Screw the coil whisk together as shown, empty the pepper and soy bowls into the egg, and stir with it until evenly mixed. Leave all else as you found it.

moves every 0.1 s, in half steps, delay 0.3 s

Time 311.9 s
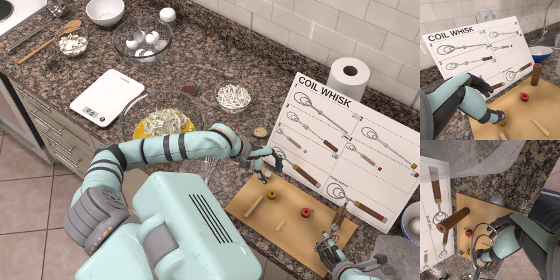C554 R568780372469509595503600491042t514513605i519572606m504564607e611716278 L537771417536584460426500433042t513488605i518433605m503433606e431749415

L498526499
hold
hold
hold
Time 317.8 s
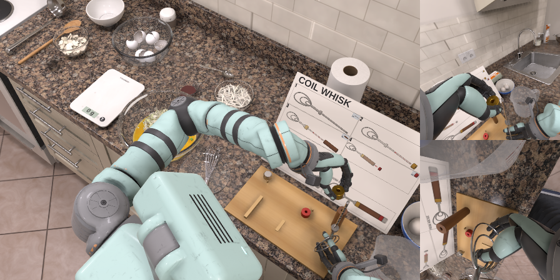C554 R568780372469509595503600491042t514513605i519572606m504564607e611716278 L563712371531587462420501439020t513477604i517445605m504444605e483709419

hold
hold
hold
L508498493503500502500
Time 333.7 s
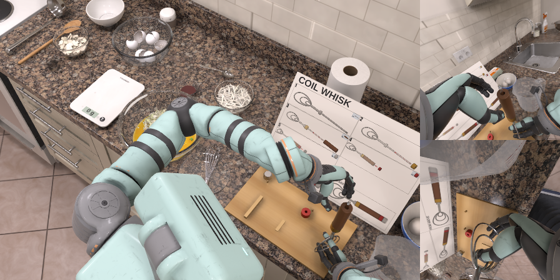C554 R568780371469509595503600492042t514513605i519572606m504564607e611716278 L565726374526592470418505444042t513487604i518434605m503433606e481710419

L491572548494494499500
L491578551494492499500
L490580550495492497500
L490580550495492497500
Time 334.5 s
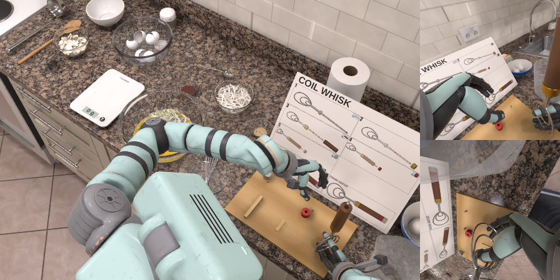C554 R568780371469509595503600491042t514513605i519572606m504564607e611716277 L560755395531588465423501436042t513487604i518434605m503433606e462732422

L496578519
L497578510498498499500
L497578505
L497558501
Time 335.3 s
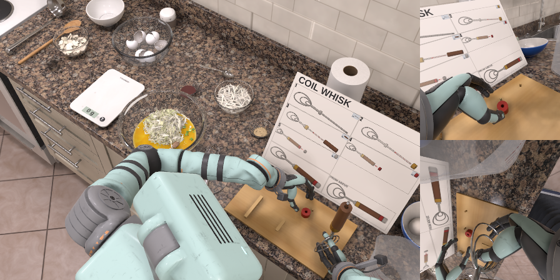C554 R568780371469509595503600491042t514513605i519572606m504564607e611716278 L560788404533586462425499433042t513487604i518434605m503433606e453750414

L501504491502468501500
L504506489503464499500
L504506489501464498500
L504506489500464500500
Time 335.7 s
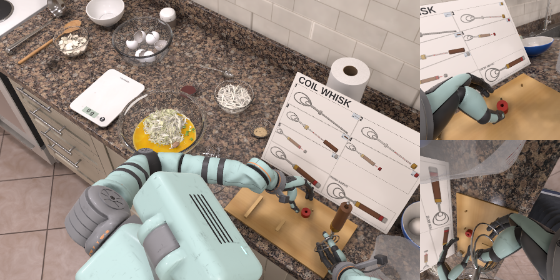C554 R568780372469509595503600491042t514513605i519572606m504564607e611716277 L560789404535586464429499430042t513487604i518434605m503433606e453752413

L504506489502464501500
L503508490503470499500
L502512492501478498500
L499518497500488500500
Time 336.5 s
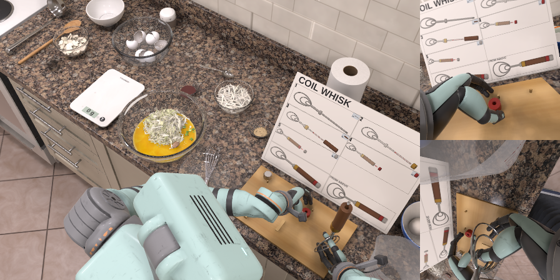C554 R568780371469509595503600492042t514513605i519572606m504564607e611716278 L562794401547587483466500406042t513487604i518434605m503433606e460766397

Lt500497500i500503500m500503500
Lt500491500i500508500m500509500
Lt500488500i500512500m500512500
Lt500489500i500512500m500513500
Lt500497499i500502499m500502499
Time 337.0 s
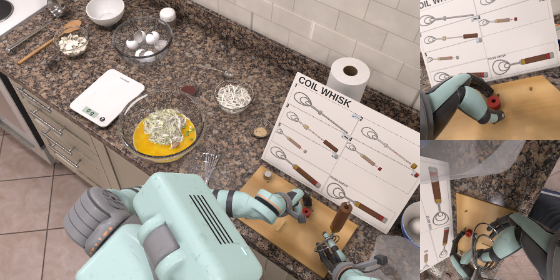C554 R568780371469509595503600492042t514513605i519572606m504564607e611716278 L562796401547587483466500406040t513486604i518435605m503434606e460766396

Lt501493498i500504498m500502498
Lt501487496i500507497m500502498
Lt501490498i500506499m500502499
L497492501m500502500
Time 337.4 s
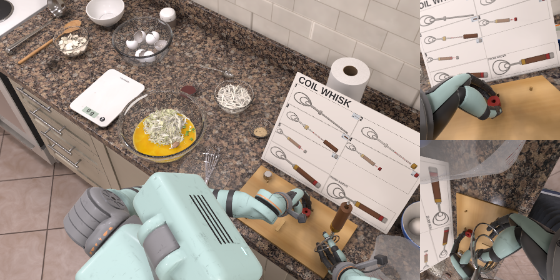C554 R568780371469509595503600492042t514513605i519572606m504564607e611716278 L562796401547587483466500406022t513478605i518444606m503444606e460766396

L497476501i499506499m500503499e505494507
L498456499i499507498m500504499e508492509
L498430499t501491498i499508498e514488508
L497408498e520486509
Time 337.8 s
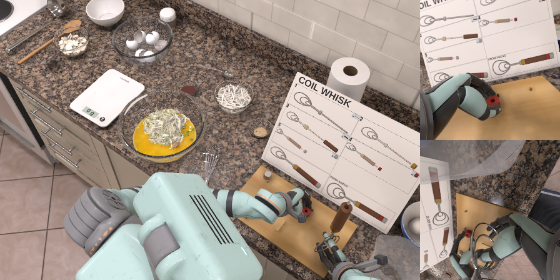C554 R568780371469509595503600492042t514513605i519572606m504564607e611716278 L562795401547587483466500406021t513476604i518443605m503443605e460766396

L496398495t501490497e527482509
L496394491500504500500t501488497i500508498m501504499e533480507
L497394482500508500500t501486496i500509498m501505499e535478507
L496398472502514501500t501485496i500510497e539478504
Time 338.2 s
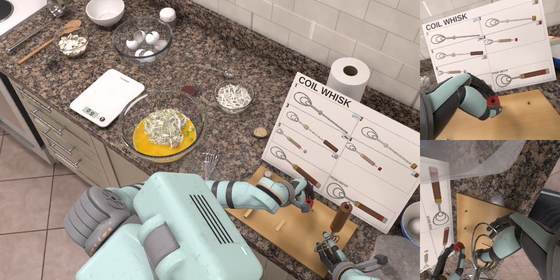C554 R568780371469509595503600492042t514513605i519572606m504564607e611716278 L562781401547587483466500406020t513477604i517444605m503444605e462764398

L494402459502520501500e536464518
L492404449502524501500m500506498e534452529
L490406446502526501500e540452523
L491406444500528500500e539442528
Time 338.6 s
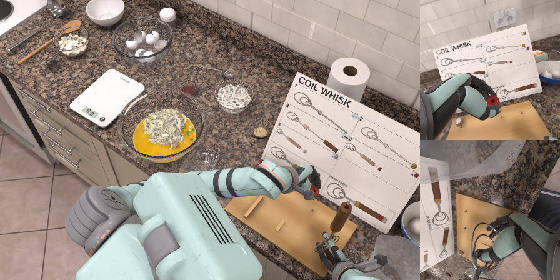C554 R568780371469509595503600492042t514513605i519572606m504564607e611716278 L562759397546587481460501408020t513476604i518444605m504444605e470760399

L492406442500530500500e537426536
L491406444501528503500
L493408445499526502500
L498414448500524500500
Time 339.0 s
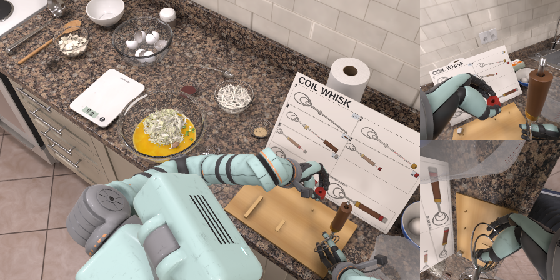C554 R568780371469509595503600492042t514513605i519572606m504564607e611716278 L560736384541587472441502419019t512476604i518445605m503444605e478748405

L510428455500514500500
L520440465500506500500e533426503
L513464482e515450506
Lt503485495m500505498e500486504
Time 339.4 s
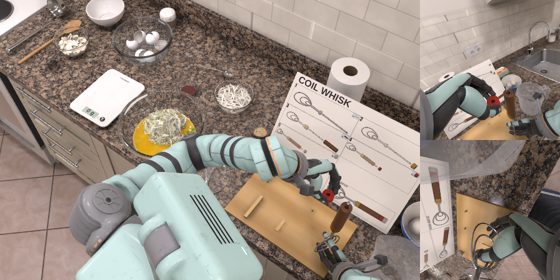C554 R568780371469509595503600492042t514513605i519572606m504564607e611716278 L560718372534588466427502431019t512476604i518445605m503444605e487731409

L496496500t503487497i499508498
L496498500498500499500t502490497i499506498m500504499
L496498500m500503499
L498498499i500507498
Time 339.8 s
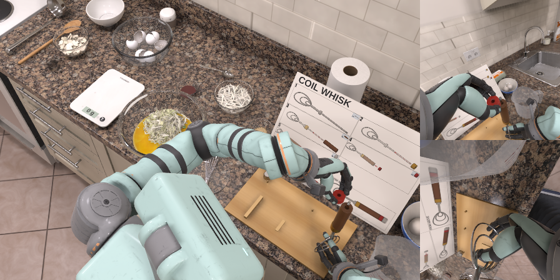C554 R568780371469509595503600492042t514513605i519572606m504564607e611716278 L563712368533588466426502432019t513476604i518445605m503444605e491721410

L511498497502500501500
L524500495502500504500e513486494
L526502495500500504500e512478495
L523500497501500503500t501489497e509482496
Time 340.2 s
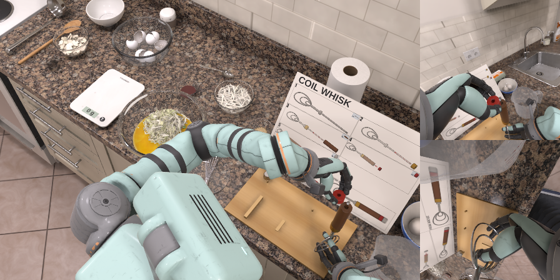C554 R568780371469509595503600492042t514513605i519572606m504564607e611716278 L563712368534588465426501432020t513476604i518444605m503444605e491721410

L510502499t501487497i499509498m500504499
L500502500t501490497i499507498
L496504500
L496506500
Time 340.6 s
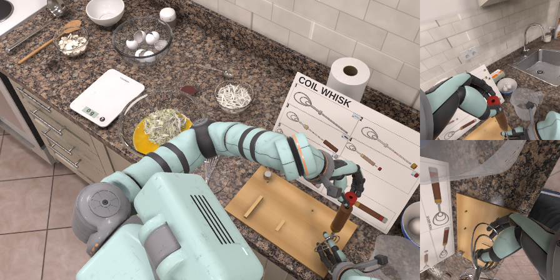C554 R568780371469509595503600492042t514513605i519572606m504564607e611716278 L570713368531589466426500433020t513476604i518444605m503444605e494717409

L497506498500500500500m501503499
L497506498
L497508501
L496508500
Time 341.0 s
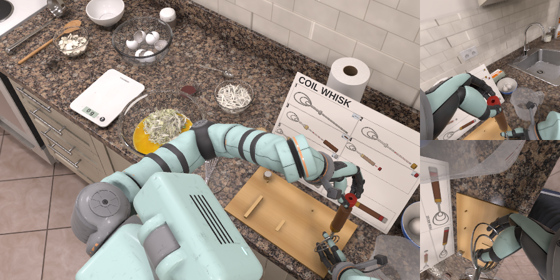C554 R568780371469509595503600492042t514513605i519572606m504564607e611716278 L570715368531589466426500433020t513477604i517444605m503444605e493718409

hold
L496498500
hold
hold
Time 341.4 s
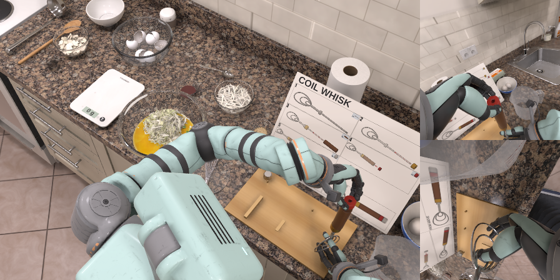C554 R568780371469509595503600492042t514513605i519572606m504564607e611716278 L570717368531589466426500433020t513477604i517444605m504444605e493720409

L497502501
L496510500
L496512500
L496512500e495502504
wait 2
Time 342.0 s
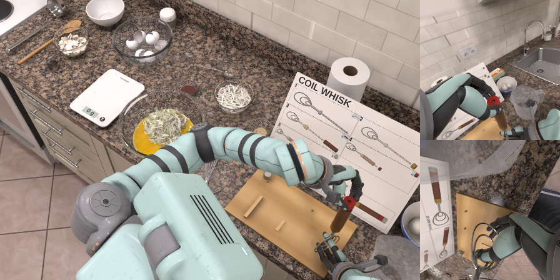C554 R568780371469509595503600492042t514513605i519572606m504564607e611716278 L570718368531589466426500433020t513477604i517444605m504444605e493721409

hold
Lt500495499i500503499m500502499
Lt499500500i500501500m500501500
Lt500501500i500499500m500499500
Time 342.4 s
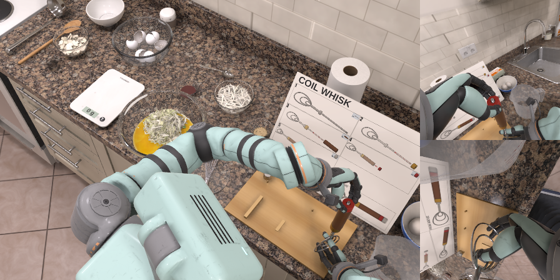C554 R568780371469509595503600491042t514513605i519572606m504564607e611716278 L570720368531589466426500433020t513477604i517444605m504444605e492721409

Lt500501500i500498500m500498500
Lt501502500i500497500m500497500
Lt500502500i500497500m500497500
Lt500508500i500492500m500491500
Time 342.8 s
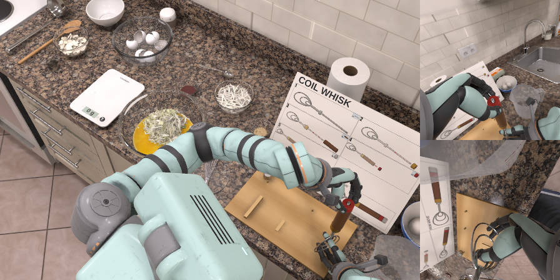C554 R568780371469509595503600492042t514513605i519572606m504564607e611716278 L570720368531589466426500433022t513478604i518444605m504443606e492721409

Lt500508500
Lt500507500m500494500
hold
Li500499500
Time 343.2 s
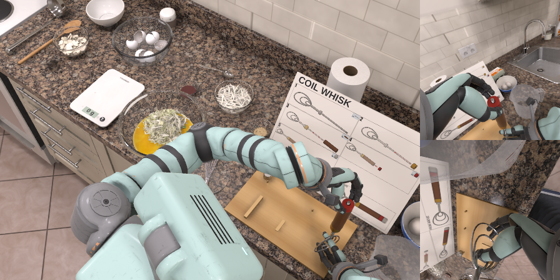C554 R568780371469509595503600492042t514513605i519572606m504564607e611716278 L570720368531589466426500433033t513482604i518438605m504437606e492721409

hold
L488496509
L474494524
L463496539502500501500
L459504546502502504500
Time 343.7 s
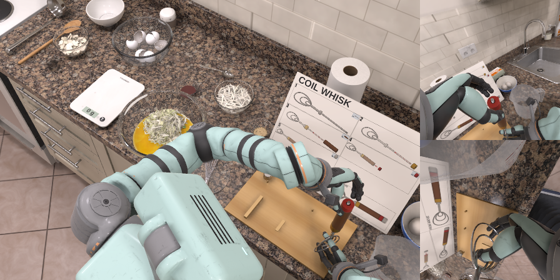C554 R568780371469509595503600492042t514513605i519572606m504564607e611716278 L570720368531589466426500433041t513487604i518434605m504433606e492721409

L458518552506504506500
L461534558509506508500e452534518
R493498508 L463546564511506509500e448544514
R485498521 L461554567513506510500e445544512
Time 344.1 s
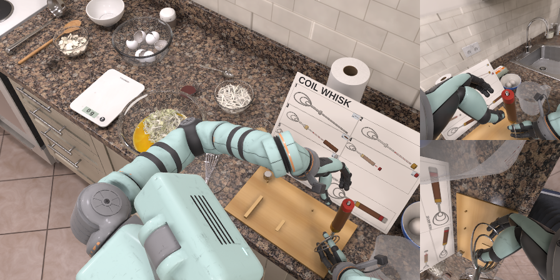C554 R568780371469509595503600492042t514513605i519572606m504564607e611716278 L563721375530590467426500433042t513488604i518434605m504433606e485723415

R479498532 L461558570515508511500e444544509
R478498534 L460560572516508512500
R478498534 L460558572516508512500
R476498533 L461558570515508511500
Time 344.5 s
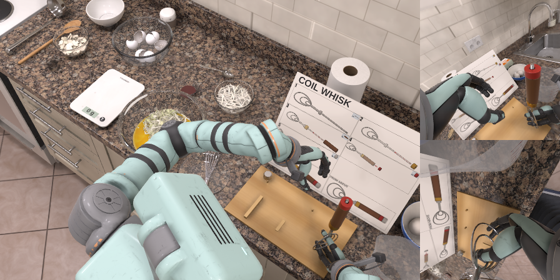C554 R567780374469509595503600492042t514513605i519572606m504564607e611717280 L555731390523594473423500437042t513488604i518434605m504433606e473731418

R477500531498500499500 L461560567515508511500
R479498532 L461560567516508509500
R479498532 L462558568516506509500e454530492
R479498532 L464560567515506511500e459526490
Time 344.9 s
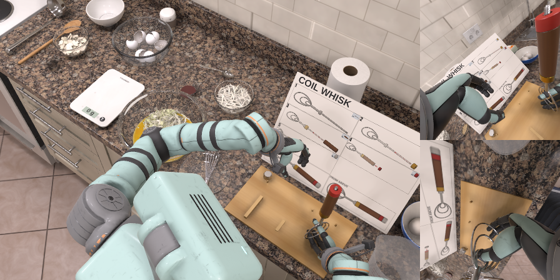C554 R563780382469509595503600492042t514513605i519572606m504564607e610720288 L547745406513598483419501442042t513488604i518434605m504433606e460739420

R481498533498500499500 L470562559513506510500e465524489
R478498534 L478564550512506507500
R479500532 L487570534509504505500
R479498532e487512534 L498576520505502503500
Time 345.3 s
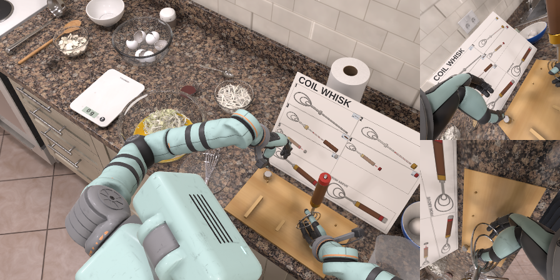C554 R559781389469510595503600491042t514513605i519572606m504564607e608722297 L539759422504600493415500447042t513488604i518434605m504433606e449746418

R480498530e485510533 L506578510
R482500531e483506537 L511580504
R484498523498500499500e487502530 L510560499
R491498508 L504528498
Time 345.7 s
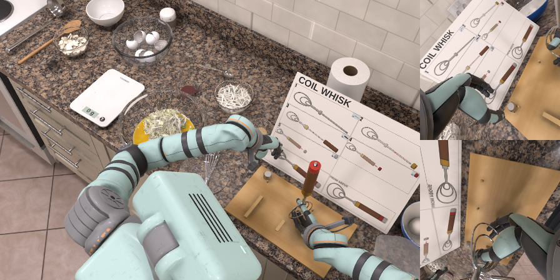C554 R554782397469511594503599490042t514513605i519572606m504564607e606724305 L536775431500600499414499450042t513488604i518434605m504433606e444751415

R497496501
hold
hold
hold
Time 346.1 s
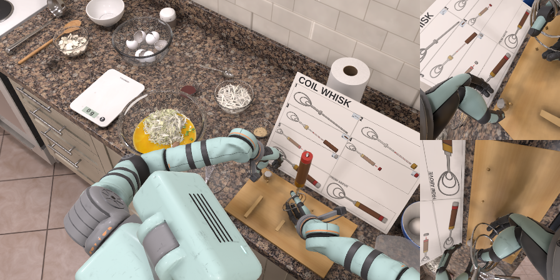C554 R551782402469512594504599489042t514513605i519572606m504564607e603725311 L538789432500600499413499450042t513488604i518434605m504433606e445756411

L499496497
R499496497 L502496497
hold
hold
hold
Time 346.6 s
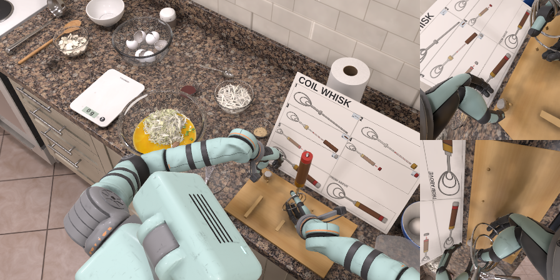C554 R551782402469511594504599489042t514513605i519572606m504564607e603725311 L538789432500600500414500450042t513488604i518434605m504433606e445756411

L499510497502500501500
L499524497
L498524499
L497520498
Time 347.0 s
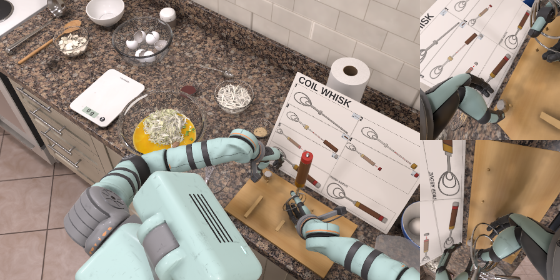C554 R551782402469511594504599489042t514513605i519572606m504564607e603725311 L538789432500600500414500450042t513488604i518434605m504433606e445756411

L498518496
L499514497
L498506499
L498500499
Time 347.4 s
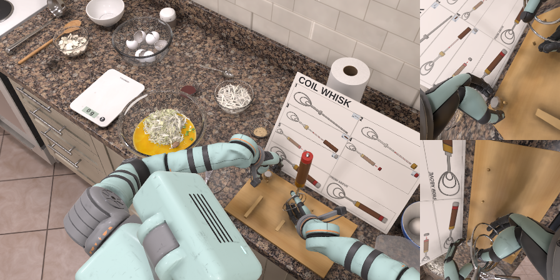C554 R551782402469511594504599489042t514513605i519572606m504564607e603725311 L538794432499600500414500450042t513488604i518434605m504433606e445758409

hold
hold
Lt500497500i500502500m500503499
Lt500491500i500508500m500509499
Lt500488500i500512500m500512500
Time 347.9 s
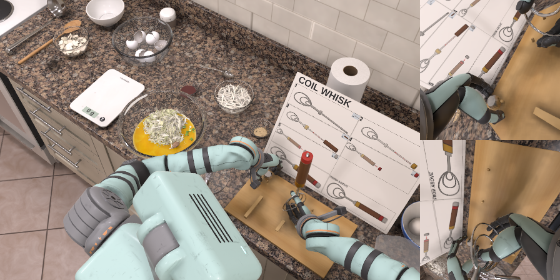C554 R551782402469511594504599489042t514513605i519572606m504564607e603725311 L538796432499600500414500450042t513488604i518434605m504433606e445759408

Lt500489500i500511500m500511500
Lt500498500i500501500m500499500
Lt500494498i500503499m500500499
Lt501488496i500506497m500502498
Lt501486496i500509498m500505499
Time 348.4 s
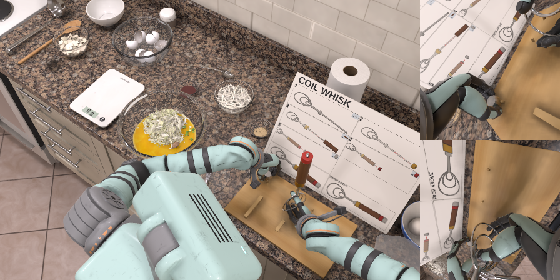C554 R551782402469511594504599489042t514513605i519572606m504564607e603725311 L538796432499600500414500450022t513478604i518444605m504443605e445759408

L499494497t500492498i500506498m500504499
L499480497i499506499
L498462499500498500500
L495440497500492500500
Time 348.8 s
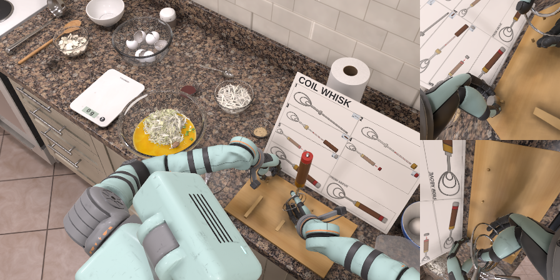C554 R551782402469511594504599489042t514513605i519572606m504564607e603725311 L538796432499600500414500450020t513475603i518444605m503443605e445759408

L491420492500486500500
L489408491500480500500t501491498
L489400491500478500500t501490497i500508498m500504499
L489398491500478500500t501488497m500505499
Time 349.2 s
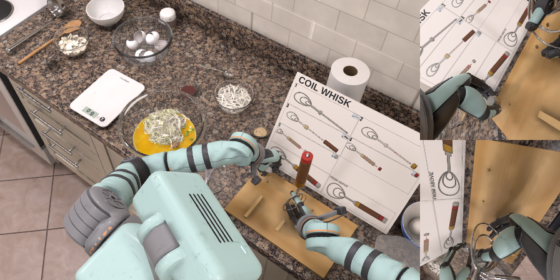C554 R551782402469511594504599489042t514513605i519572606m504564607e603725311 L538789431500600500415500447020t513476604i517444605m503443605e445757410

L489400491500478500500t501487496i500509497
L491402488500476500500t501486496i500510497m501506498
L497404482499474502500
L504406472499470502500
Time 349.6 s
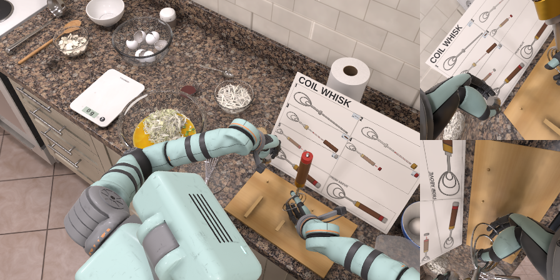C554 R551782402469511594504599489042t514513605i519572606m504564607e603725311 L536768430500600500424501435019t513476604i518445605m503443605e448752414

L512408463500466500500e551406536
L522412455500460500500e546352548
L525416450499458502500e547310539
L526418448499454502500e548292514
